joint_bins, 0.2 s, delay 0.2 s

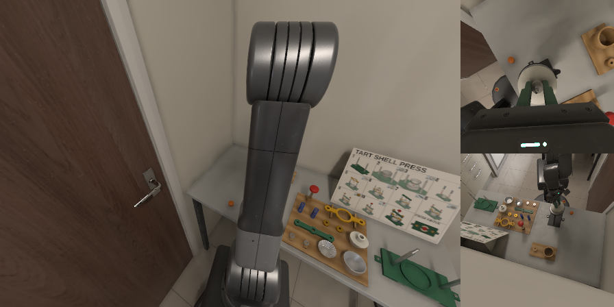R joints -4 21 110 17 39 -58, 437 5 200, 17 20 -97, 77 -64 0, 23. Torso joints 508. Base. Camera -86 20 760, 75 18 -63, 24 -97 0

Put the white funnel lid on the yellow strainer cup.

128 128 128 128 128 128 117 128 128 128 128
